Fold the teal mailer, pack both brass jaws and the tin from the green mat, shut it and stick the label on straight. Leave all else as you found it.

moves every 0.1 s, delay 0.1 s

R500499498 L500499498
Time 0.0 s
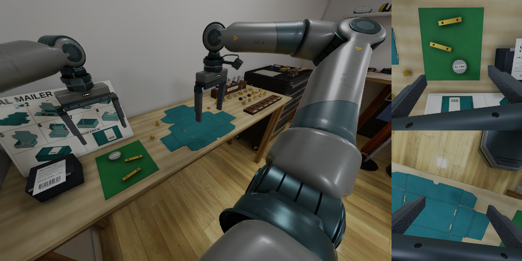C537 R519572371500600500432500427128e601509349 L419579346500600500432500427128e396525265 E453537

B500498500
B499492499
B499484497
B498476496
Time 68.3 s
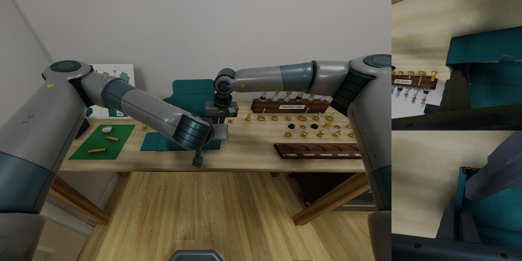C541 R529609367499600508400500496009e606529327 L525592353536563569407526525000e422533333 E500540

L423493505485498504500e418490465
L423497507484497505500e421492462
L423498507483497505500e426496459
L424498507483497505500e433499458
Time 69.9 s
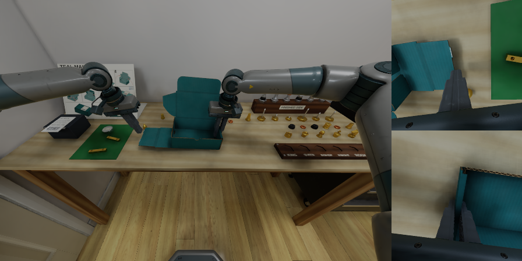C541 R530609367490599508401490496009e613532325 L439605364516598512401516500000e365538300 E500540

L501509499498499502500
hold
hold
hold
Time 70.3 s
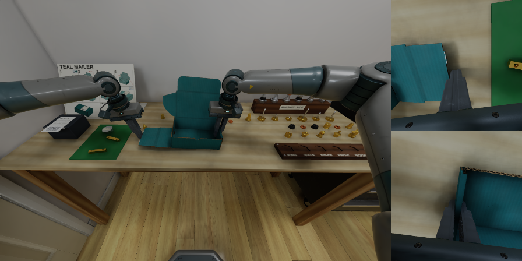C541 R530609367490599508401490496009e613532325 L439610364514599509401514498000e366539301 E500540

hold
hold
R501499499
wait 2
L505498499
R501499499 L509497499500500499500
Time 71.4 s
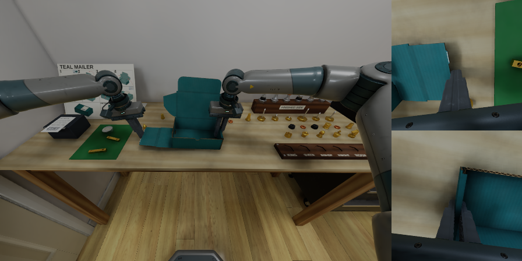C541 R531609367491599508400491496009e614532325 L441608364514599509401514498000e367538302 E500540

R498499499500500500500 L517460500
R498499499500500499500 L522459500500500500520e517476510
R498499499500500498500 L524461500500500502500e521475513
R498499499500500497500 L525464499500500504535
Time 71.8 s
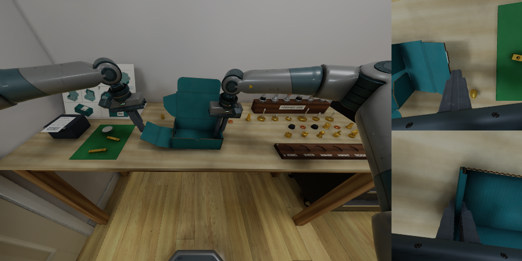C541 R531609367492599508400492497009e613532325 L445598364514599509401514497005e370533304 E500540

R498499499500500497500 L526470499500500506500
R499500499501500496500 L529474499500500506520
R499500498501500495500 L533479500500500506500
R499500499500500496500 L537484500500500506509
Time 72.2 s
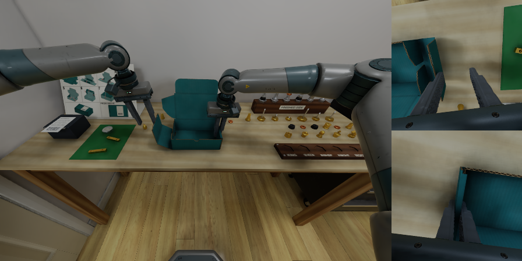C541 R531610367496600508400496496009e610531326 L452588365509599509400509497059e378525309 E500540

R499500499 L540488500500499506500
L543493500500499506500e545484523
L544501500e543489522
L543510500
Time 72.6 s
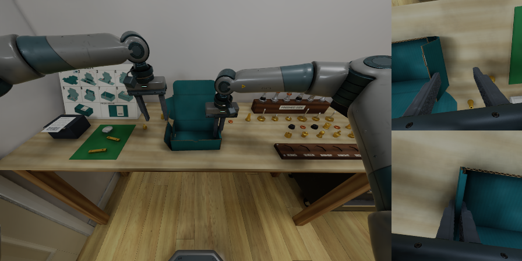C541 R530610367500600508400500496009e607530327 L466584365501600508400502496068e394518317 E500540

L538522500
L532529500
L521525500
hold
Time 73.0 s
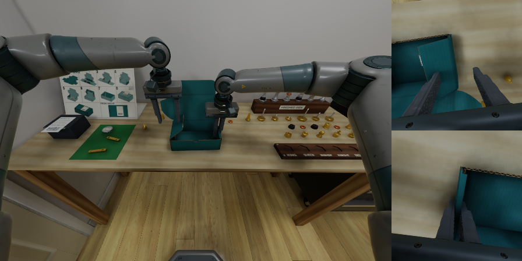C541 R530610367499600508400500496009e607530327 L477589365500600508400500496068e401520322 E500540

L505505499
hold
hold
hold
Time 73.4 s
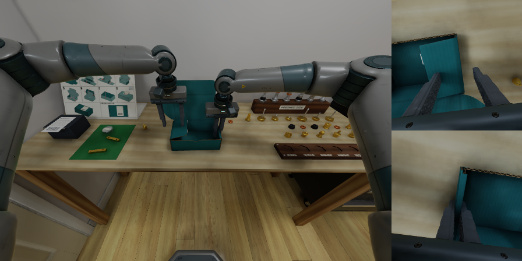C541 R530610367500600508400500496009e607530327 L480593365500600508400500496068e403521323 E500540

L503512500
L506524501
L506534501
L504535500500500500487
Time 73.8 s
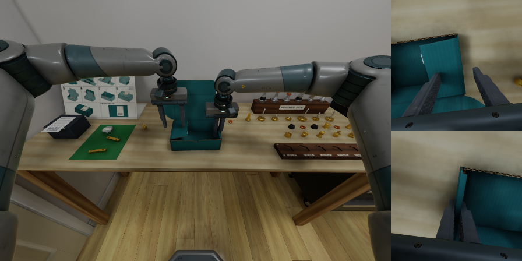C541 R530610367500600508400500496009e607530327 L481597366500600509400501496068e404525325 E500540

L501531499e501515505
L497526498500500500481
L495520499
L493515499500500501489
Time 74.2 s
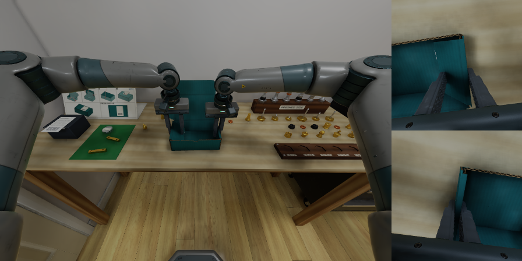C541 R530610367499600509400500496009e607530327 L481605366500600508400501496042e404528326 E500540

L492509499
L492506499501500500486
L492503499
L492502499
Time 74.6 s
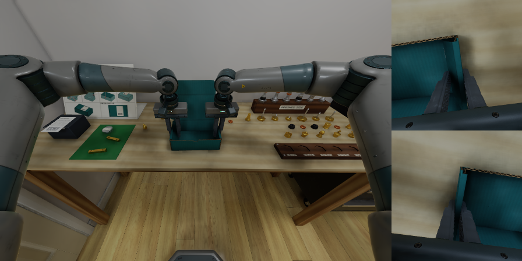C541 R530610367499600508400500496009e607530327 L479609366501600508400501496024e401530326 E500540

L493502499500500502490
L494502499500500502490
L495502500500500503490
L495502500500500503490
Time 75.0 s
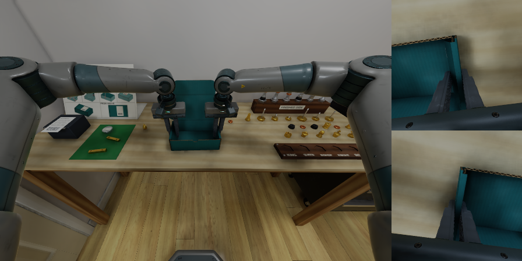C541 R530610367499600508400500496009e607530328 L479609366502600509400503496021e400530325 E500540

L496502500500500503490
hold
hold
hold
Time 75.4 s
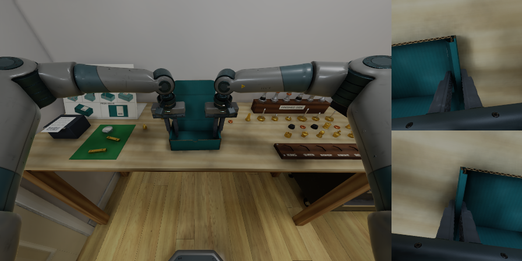C541 R530610367499600508400500496009e607530328 L478609366502600508400503496018e400530325 E500540

L497500499
L497498499
L497497499
L497496499500500502492
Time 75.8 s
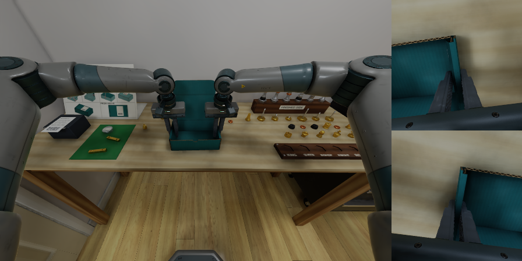C541 R530609367499600508400500496009e607530327 L478609366502600508400502496017e400530325 E500540

L498496499500500502492
L498497499501500502492
L499498500501500501494
L500498500501500501495
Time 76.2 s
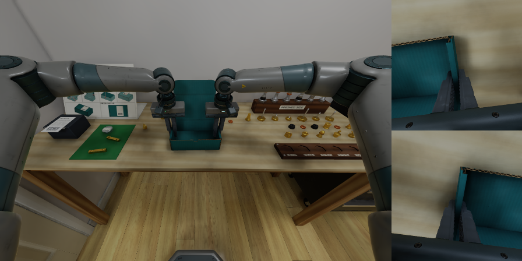C541 R530609367499600508400499496009e608530327 L478608366500600508400501496010e401530325 E500540

L500498500500500500495
R501499499500500499500 L500498499500500500495
hold
hold
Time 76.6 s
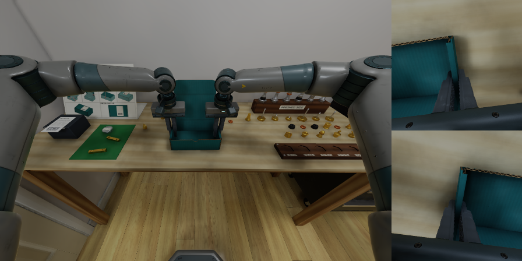C541 R530609367499600508400499496009e607530327 L478608366500600508400500496009e401530325 E500540

R500500499
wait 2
R500500508 L500500508
R500500518 L500501519
R500500531 L499501532
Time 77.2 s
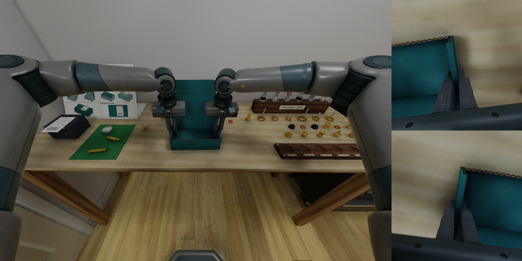C541 R530609368500600508400500496009e607530327 L478608367499600508400500496009e401529325 E500540

R499500540e479505510 L499501541
R499500546 L498500546
R499500547 L499500547e523507511
R499500543 L499500543
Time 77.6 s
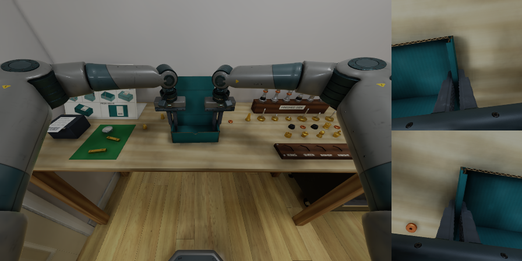C541 R530609381500600508400500496009e602531330 L477609380500600508400500497009e405532328 E500540

R499500536 L499500535
R499500523 L499500523
hold
hold
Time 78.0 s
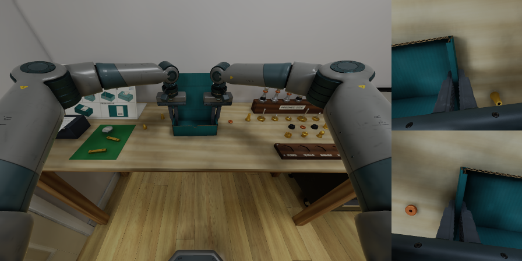C541 R529610392500600508400500496009e595534333 L477609391500600508400500497009e411534330 E500540

hold
hold
R500499499500500500519
hold
hold
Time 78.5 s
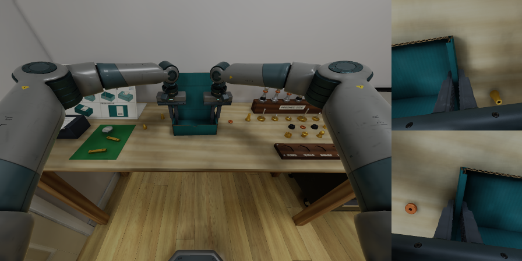C541 R529610392500600508400500496028e595534333 L477609391500600508400500496009e411534331 E500540

R500499499
R500487498
R500467496
R500448494501500500500
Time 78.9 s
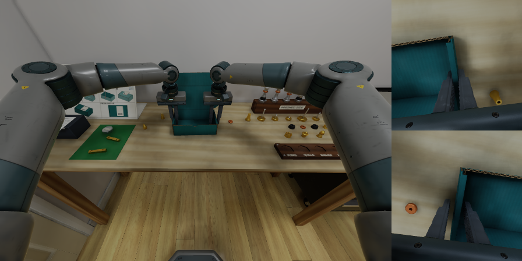C541 R529607392500600508400500496028e595532332 L477609391500600508400500496009e411534330 E500540

R498437492
R492444489504499502500
R481459486509498505500
R470476483514497507500e512484490
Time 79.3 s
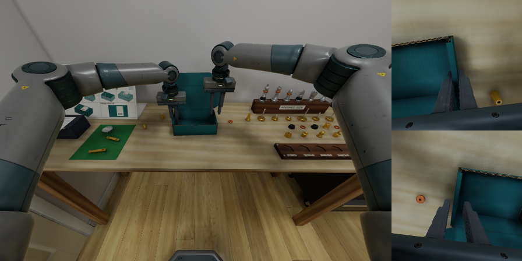C541 R528591390499599511400499496028e596525330 L477609391500600508400500496009e411534330 E500540

R462488482518496509500
R458494482519495510500
R456496481520494511500
R454498482520494512492
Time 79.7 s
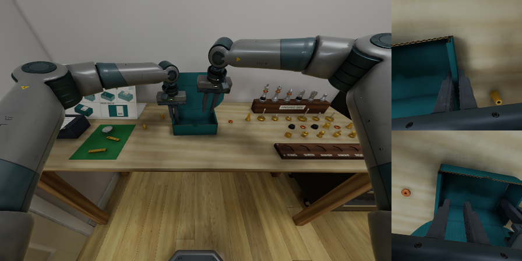C541 R517586385489595529401491491028e600520327 L477609391500600508400500496009e411534331 E500540

R453500483521494512500
R453502485520495512492
R453503487520494512500
R452503488520494512495
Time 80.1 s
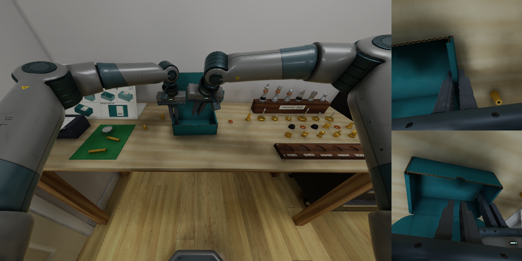C541 R502587380475584549403482482012e601521327 L477609391500600508400500496009e411534331 E500540

R452503488521494511500e485519512
R451507490519495510495e477523515 L500500499500500500509
R450512494516496509500
R457516498511497506500
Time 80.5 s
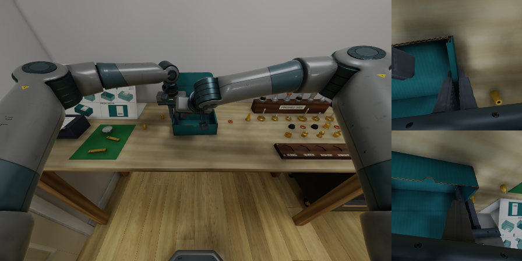C541 R487588377463568563407476472000e596526330 L477609391500600508400500496009e411534331 E500540

R472515500506498504500
R487513500
R497512499
R501513499
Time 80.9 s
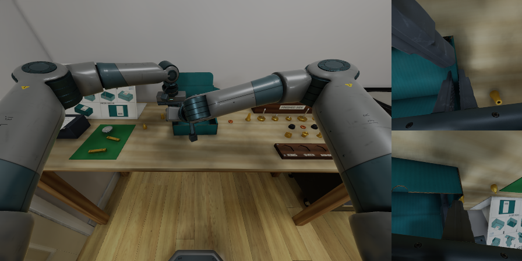C541 R478593377459562567409474468000e589533334 L477609391500600508400500496009e412534331 E500540

R502515499
R501518499
R501522499
R500522499 L501499500501500500507
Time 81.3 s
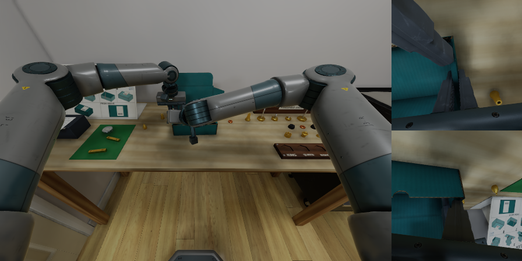C541 R478595378458560569409473468000e589537335 L476609391500600508400500496010e411534331 E500540

hold
hold
hold
L501499500500500500500
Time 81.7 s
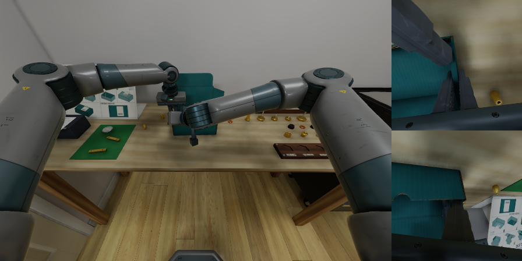C541 R479596378458558569409473468000e589538336 L476609392500600509400500496010e411535332 E500540

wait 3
R497508499496500497500
R497498500
R496491500
R496486500497500498500 L500499499500500500519
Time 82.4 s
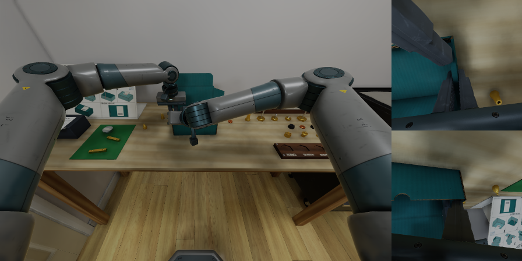C541 R479595378458559569409473468000e589538336 L476609392500600509400500497010e411534331 E500540

R497486499
hold
R501495498
R504497498500501500500 L501495499
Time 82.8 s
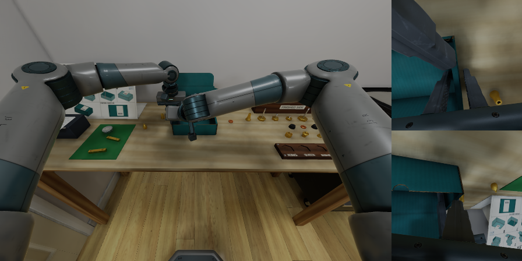C541 R478592377459562567409474469000e588533334 L477609391500600509400500497029e411534330 E500540

R516492498498503501500 L501477497
R530486496495506503500e526489491 L500455494e502477495
R538485497491511506500 L496439491e499468491
R540489498487515508500 L490436487
